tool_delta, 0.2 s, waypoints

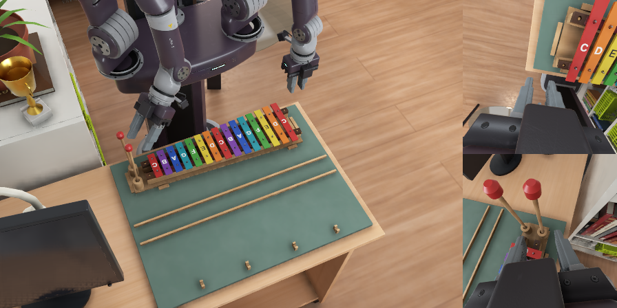R -235 1054 755, -46 71 -53, -75 1 66, 50. L 208 1073 975, 0 100 0, -92 0 -40, 25. Base. Camera 1189, 1 83 56, 100 -1 0

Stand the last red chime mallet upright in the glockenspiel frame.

R499500469499500500499 L500500500 B500500500
